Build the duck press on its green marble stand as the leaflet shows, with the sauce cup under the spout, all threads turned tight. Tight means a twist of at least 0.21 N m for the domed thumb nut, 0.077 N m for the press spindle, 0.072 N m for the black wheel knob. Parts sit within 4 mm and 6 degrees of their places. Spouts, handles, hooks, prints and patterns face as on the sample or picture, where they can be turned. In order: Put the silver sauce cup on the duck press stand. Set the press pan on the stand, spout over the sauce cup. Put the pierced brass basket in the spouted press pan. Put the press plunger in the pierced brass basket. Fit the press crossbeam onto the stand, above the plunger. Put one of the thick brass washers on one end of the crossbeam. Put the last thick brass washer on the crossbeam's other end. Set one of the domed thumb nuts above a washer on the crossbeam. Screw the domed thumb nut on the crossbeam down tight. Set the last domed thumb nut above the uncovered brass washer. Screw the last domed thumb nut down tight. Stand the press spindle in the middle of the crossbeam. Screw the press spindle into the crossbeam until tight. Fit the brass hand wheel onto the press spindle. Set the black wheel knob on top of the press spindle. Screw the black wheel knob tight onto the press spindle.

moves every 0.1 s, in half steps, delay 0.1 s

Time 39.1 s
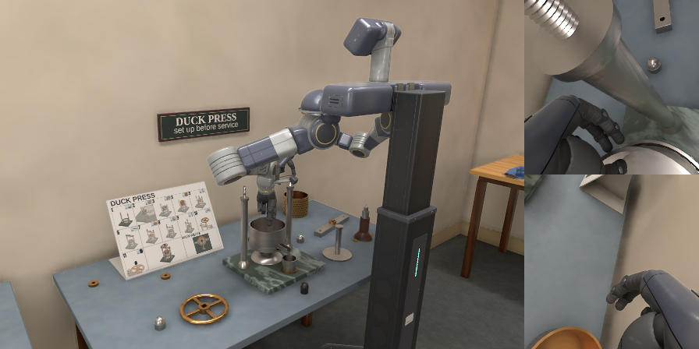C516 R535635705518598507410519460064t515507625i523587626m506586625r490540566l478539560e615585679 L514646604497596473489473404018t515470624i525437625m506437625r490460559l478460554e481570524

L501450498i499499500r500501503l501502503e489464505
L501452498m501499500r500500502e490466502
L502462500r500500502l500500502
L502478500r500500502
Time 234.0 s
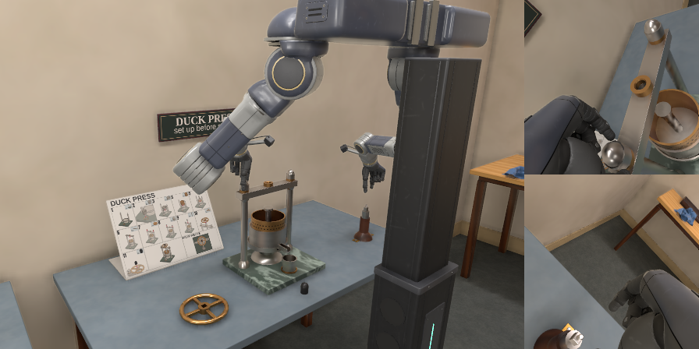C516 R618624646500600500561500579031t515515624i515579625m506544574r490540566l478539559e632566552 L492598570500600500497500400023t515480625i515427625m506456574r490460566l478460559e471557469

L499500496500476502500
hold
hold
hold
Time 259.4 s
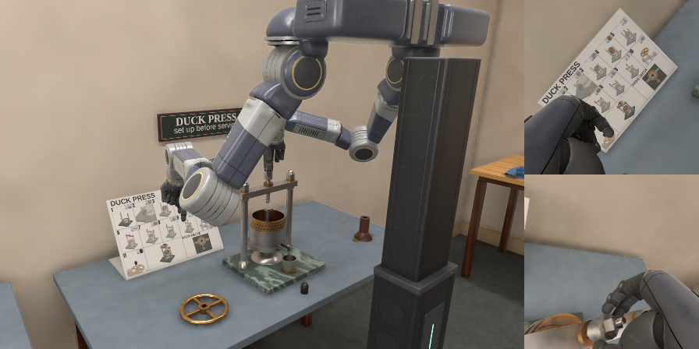C516 R512591588500600500492500600030t516524625i524570625m506569626r489543556l478542551e588561568 L446610531500600500536500407031t515485624i515422625m507456574r490460566l479460559e482561434

R506500499500400500500m500503500r500498507l501498505e589502508
R504498499500398500500t500499500l500499503
R504500499500398500500r500500504l501499505e570476525
R502500500499400502500m500499500l501499503
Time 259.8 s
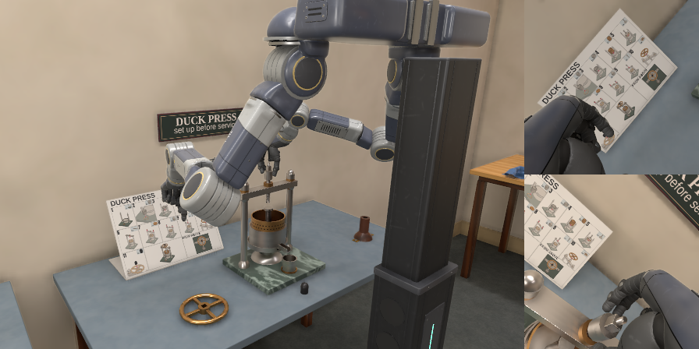C516 R512591588501600501424500565037t516521624i524572625m506573626r490541563l478540556e606562570 L446609532500600500536500407031t515485624i515422625m507456574r490460566l479460559e482561434

R502500500499402502500r500500502l501499503
R502500500498404500500r500500502
R502500500500406500500
R502498500498406500500
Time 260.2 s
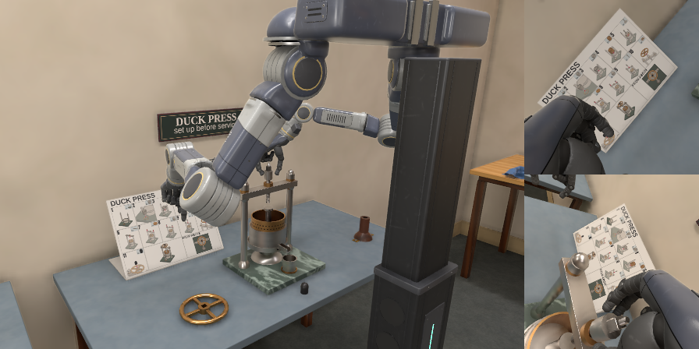C516 R513592588501600501400501497036t516521624i524572625m506572626r490540566l479539559e615552579 L446609532500600500536500407031t515485624i515422625m507456574r490460566l479460559e481561434

R502496500498402500500
R500496498500398502500
R500498498500396502500
R500498498500398500500e398450522
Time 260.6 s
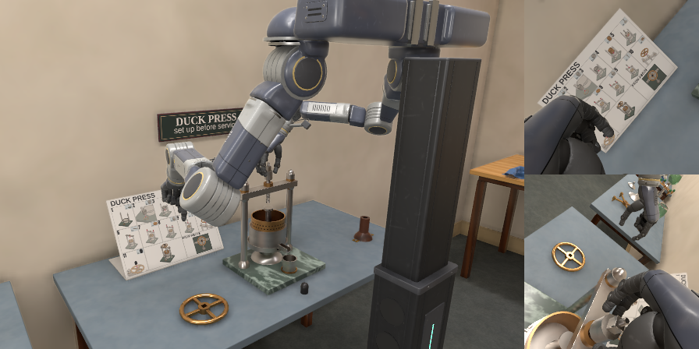C516 R513591588500600501423501437036t516521624i524572625m506572626r490540566l479539559e605543587 L446609532500600500536500407031t515485624i515422625m507456574r490460566l479460559e482561434

R500498498500398500500
R501498498500398500500
R503500497500398500500
R504500499500406500500e398456474
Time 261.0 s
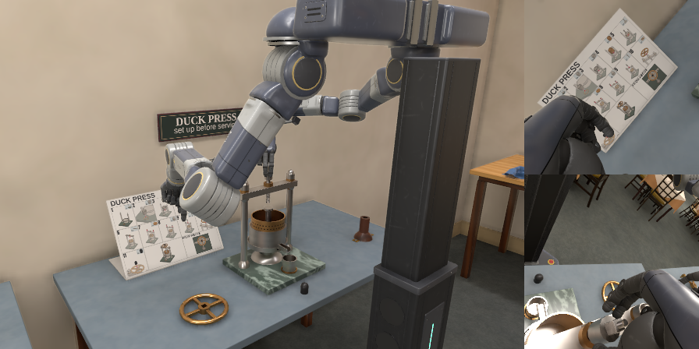C516 R512591588500600500500500400036t516521624i524572625m506572626r490540566l479539559e582533589 L446610532500600500536500407031t515485624i515422625m507456574r490460566l479460559e482561434

R504498499500424500500
R504498499502446501500
R504498499502474501500
hold
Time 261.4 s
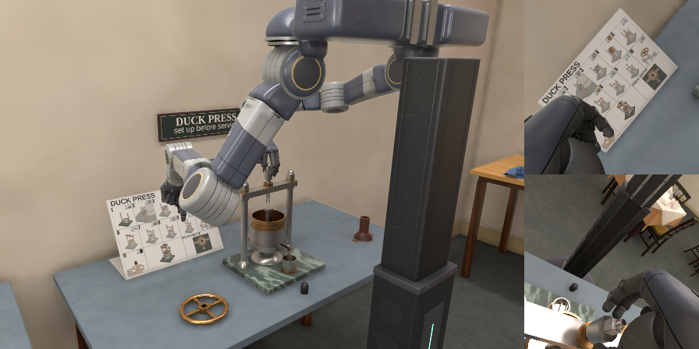C516 R512591587499600500549500413036t516521624i524572625m506572626r490540566l479539559e566526584 L446610531500600500536500407031t515485624i515422625m507456574r490460566l479460559e482561434

R504500499500500500500
R504500499
hold
hold
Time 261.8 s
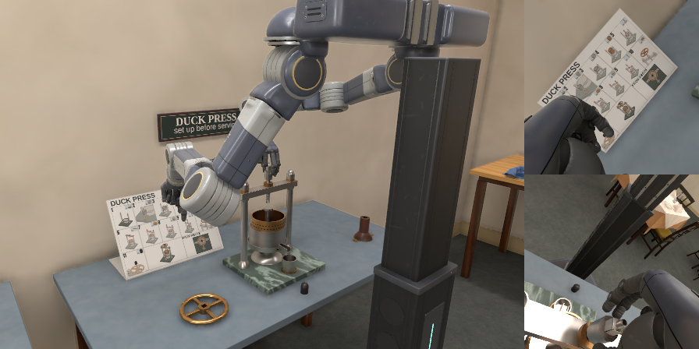C516 R512591588500600500549500413036t516521624i524572625m506572626r490540566l479539559e565526584 L446609532500600500536500407031t515485624i515422625m507456574r490460566l479460559e482561434

hold
R506502499
R506504499
hold
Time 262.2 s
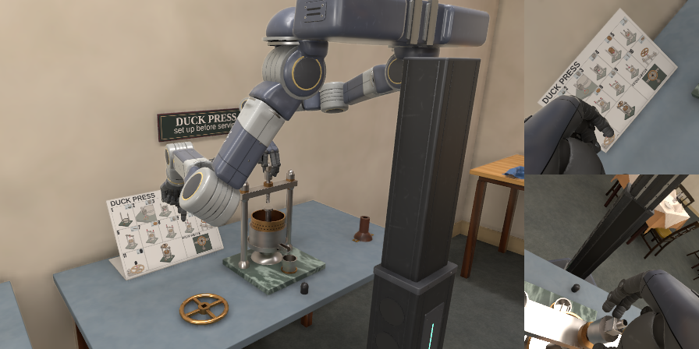C516 R512592588500600500549500413036t516521624i524572625m506572626r490540566l479539559e565526584 L446610531500600500536500407031t515485624i515422625m507456574r490460566l479460559e482561434

hold
Rt499501500i500499500m500498500
R502500500500502500500t499510500i500490500m500494500
R502500500500504498500t500511500i500489500
R502498500500508500500t500505500i500494500m500494500
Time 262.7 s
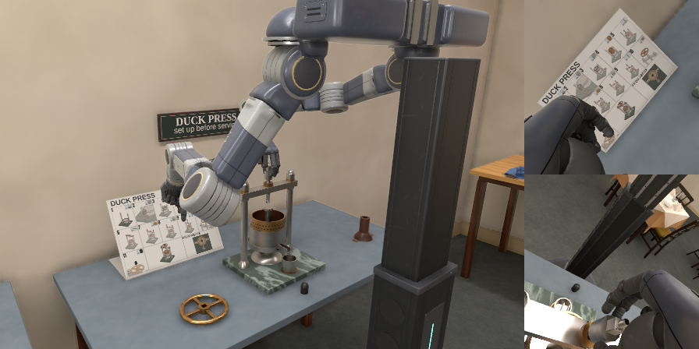C516 R512592588500600500548500412028t515525625i524567626m506569626r490540566l479539559e565527583 L446609531500600500536500407031t515485624i515422625m507456574r490460566l479460559e482561434

R503498497500518500500t500499500m500494500
R503500497500552500500t501509497i499494498m500496498r500500499
R504500499500584500500t502518495i498490497m500494497r500500497l500500498e577528528
R504498501500598500500t502524493i498489497m500493496l501500497
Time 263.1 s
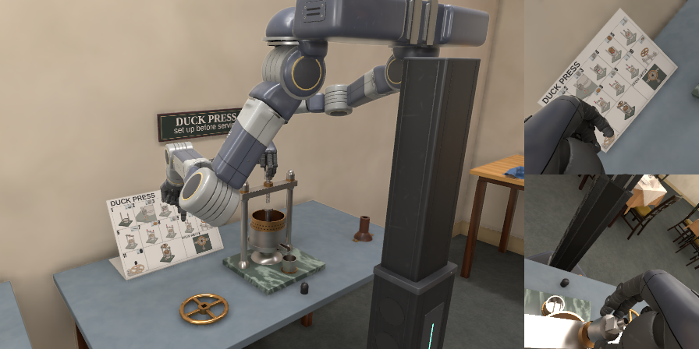C516 R512592588501600500521500402024t515526625i524564626m506565626r490540565l479539559e569529585 L446610531500600500536500407031t515485624i515422625m507456574r490460566l479460559e482561434

R506498499500602500500t503524492i498488496m500492496r500500497e607542516
R506498499500602502500t504523493r500500497l501501497
R505496497500602502500
R503496497500602500500m499491496r500500497l500500498e595540484
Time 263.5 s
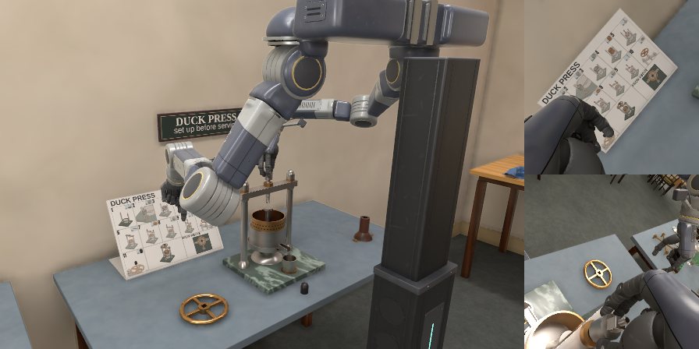C516 R512592588501600500456501410022t513528624i524564626m507565625r490540562l479539556e593538589 L446609532500600500536500407031t515485624i515422625m507456574r490460566l479460559e482561434

R503496497500602500500r500501497l500500498
R503496497500598502500
R503496497500594500500t505522493i498487496r500501497l500501498
R503496497502592500500
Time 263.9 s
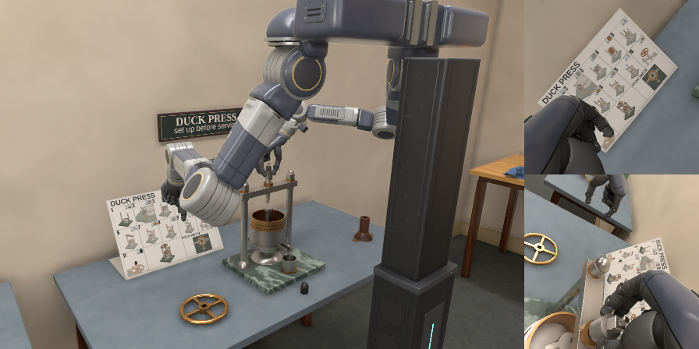C516 R512592588501600500406500467022t513528624i524565626m506565625r490541559l479540553e611546584 L446609532500600500536500407031t515485624i515422625m507456574r490460566l479460559e482562434

R503496497502590500500
R503496497502592500500r500501499l500501499
R503496497502596500500
R503496497502600500500e444538467
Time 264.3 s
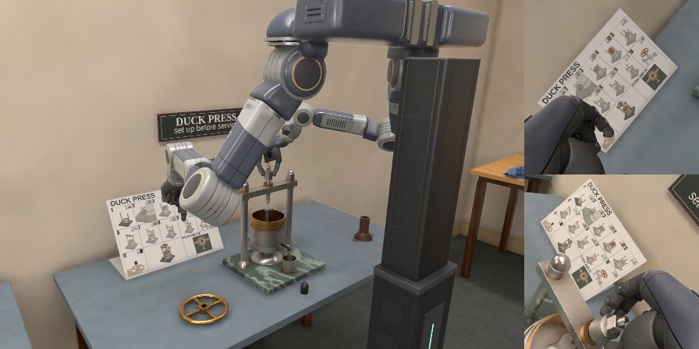C516 R512593588501600499410501544022t514528624i525565626m506566625r490542557l478541551e614555577 L446609532500600500536500407031t515485624i515422625m507456574r490460566l479460559e482561434

R501496498502604500500
R501496498502604500500e412512486
R501494498501602498500
R502494500503592497500
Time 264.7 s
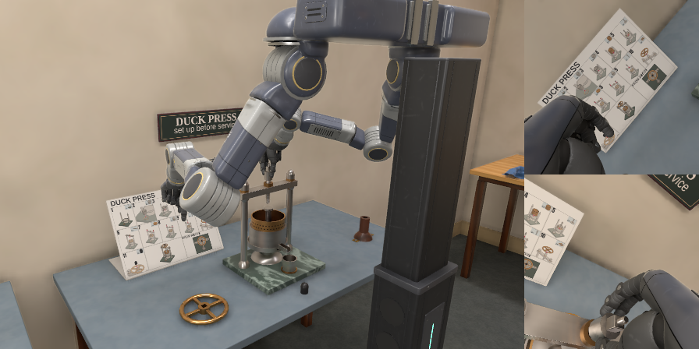C516 R512593588499600499467501594022t514528624i525565626m506565625r490542556l478542551e600562570 L446609532500600500536500407031t515485624i515422625m507456574r490460566l479460559e482561434

R502494500503574497500
R503494497501548498500e450486498
hold
R504494499500504500500t504515496i497489497m500494498r500501499
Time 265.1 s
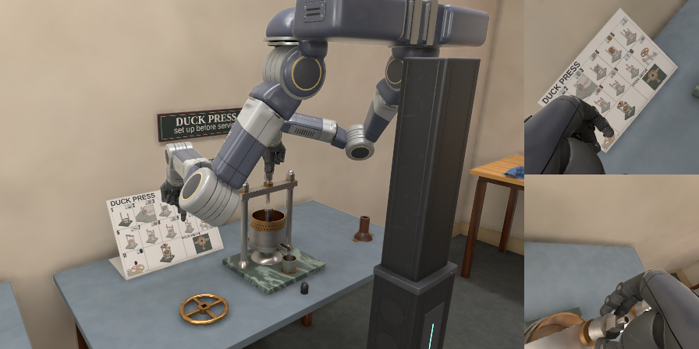C516 R512593588500600500514500599022t514528624i525565626m506565625r490542556l478542551e585560568 L445610532500600500536500407031t515485624i515422625m507456574r490460566l479460559e482561434

hold
Rt504515496
hold
hold
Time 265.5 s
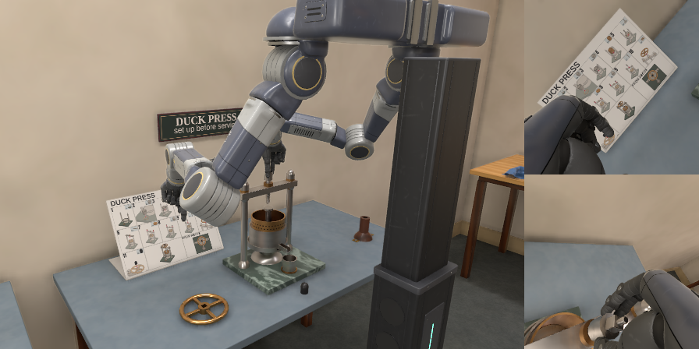C516 R512593588500600500514500599023t516528625i524566626m506565625r490543556l478542551e585560568 L446610532500600500536500407031t515485624i515422625m507456574r490460566l479460559e482561434

R502492500
R502490500
Rt502517495i498488496
Rt502519494i498487496m500493498
Rt502521493i498486495m500493497
Rt502518495i499488497m500494498
R502492500500498500500t501507499i500496499m500498499
R502494500500496500500t500499500i500501500m500501500
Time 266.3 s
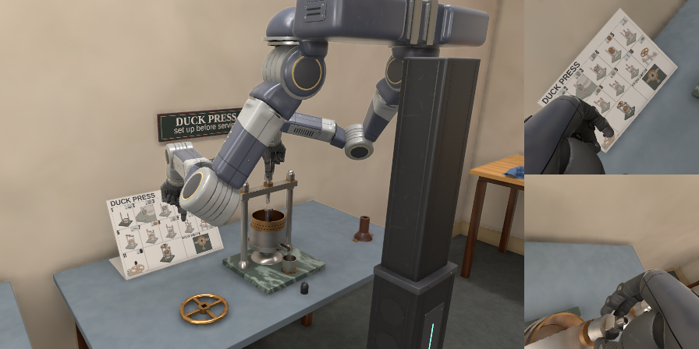C516 R512592588500600500514500599022t515527625i524565626m506565625r490543556l478542551e584560568 L446609532500600500536500407031t515485624i515422625m507456574r490460566l479460559e482561434

R501494498500492500500t500498500i499502500m500502500
R503496497500484500500t500497500i499504500m500504500
R504500499500454500500t500496500i499504500m500504500
R504502499500418500500t500496500i500506500m500506500r500499502l501498502e577508511
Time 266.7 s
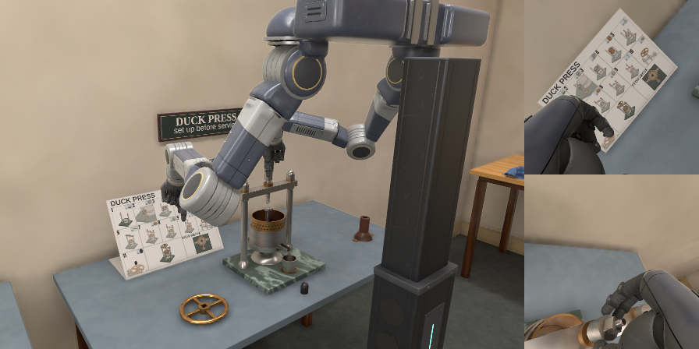C516 R512591588500600500502500600029t515524625i523568626m506568625r490543556l478542551e586560569 L446609531500600500536500407031t515485624i515422625m507456574r490460566l479460559e482561434

R504500499500402500500m500503500r500498506l501498505
R506500499500398500500i501502500m500502500r500499505l500499504e588494514
R503500497498398500500r500499503l500499503
R503500497498398500500r500498503l500500502
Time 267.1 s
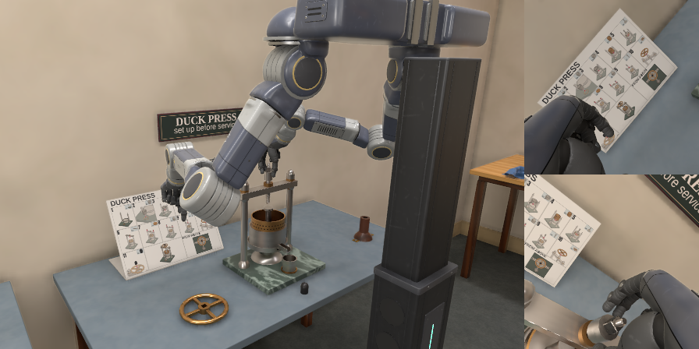C516 R512592588501600500442500581036t515521625i523573626m506572625r490541561l479540555e604560572 L446609531500600500536500407031t515485624i515422625m507456574r490460566l479460559e482561434

R501500498499400502500r500498504e552454540
R502500500499404502500r500499503l501500502
R502500501500408500500t500501500r500500502
R502498501500408500500r500501501l500500502
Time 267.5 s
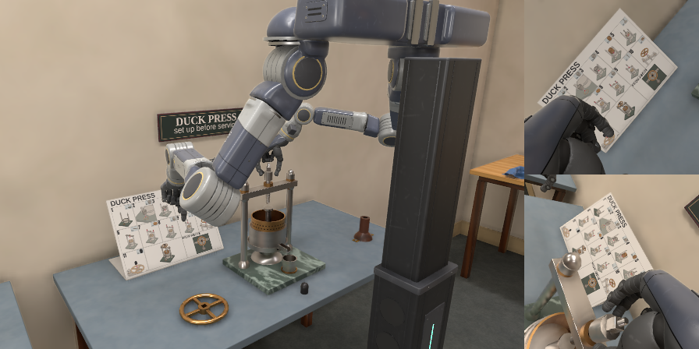C516 R512592588501600501401501510037t515521625i524573626m506572625r490539565l479539558e615552580 L446609532500600500536500407031t515485624i515422625m507456574r490460566l479460559e482561434

R502498500498406500500r500501501l500500502
R500496498498404500500
R500498498498402500500
R501498498498400500500
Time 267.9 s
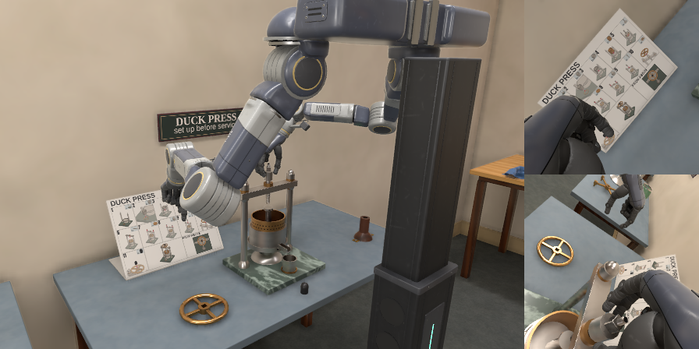C516 R512592588501600501418501442036t515522625i524573626m506572625r490540566l479539560e608543587 L446609532500600500536500407031t515485624i515422625m507456574r490460566l479460559e482561434

R501498496500398502500
R501498496500398502500e390452507
R501498498500398500500
R502498500500398500500
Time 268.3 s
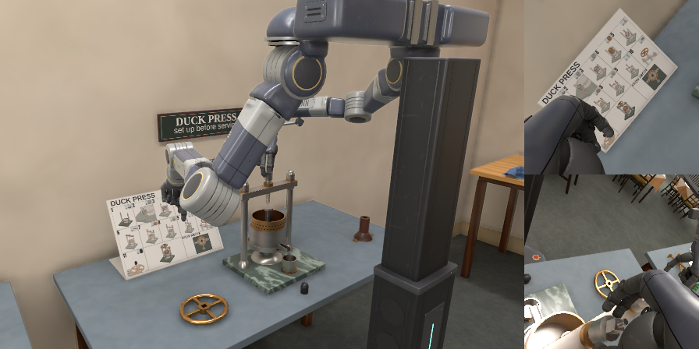C516 R512592588500600500482500402036t515522625i524573626m506572625r490540566l479539560e587534590 L446610532500600500536500407031t515485624i515422625m507456574r490460566l479460559e482561434

R502500500500406500500
R504500499502426500500
R506498499502450500500
R506498499500476500500
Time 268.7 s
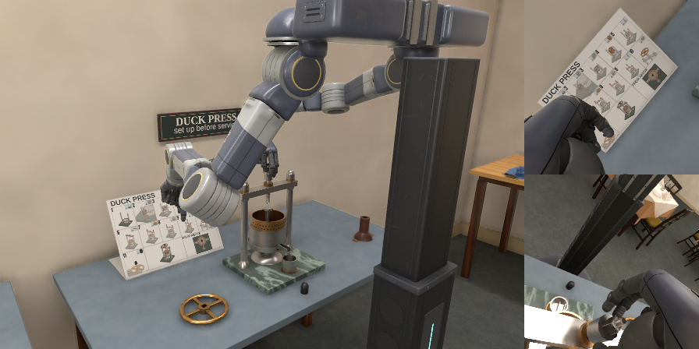C516 R512592588500600500544500410036t515522625i524573626m506572625r490540566l479539560e567527584 L445610531500600500536500407031t515485624i515422625m507456574r490460566l479460559e482561434

hold
R504500501
hold
hold
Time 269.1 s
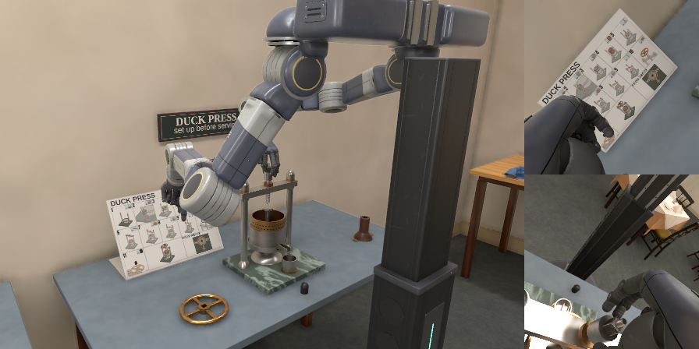C516 R512592588500600500549500413036t515522625i524573626m506572625r490540566l479539560e564526583 L446609532500600500536500407031t515485624i515422625m507456574r490460566l479460559e482561434

hold
hold
R506502499
R506504499
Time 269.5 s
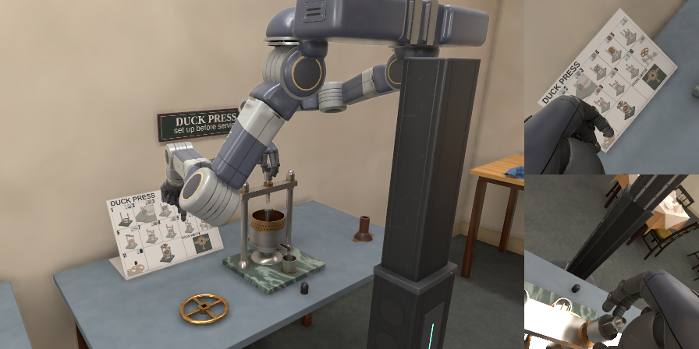C516 R512592588500600500549500413036t515522625i524573626m506572625r490540566l479539560e564526583 L446610531500600500536500407031t515485624i515422625m507456574r490460566l479460559e482561434

hold
hold
hold
R503498497500502500500t500506500i500492500m500492500
R503500497500506502500m500489500e501492506
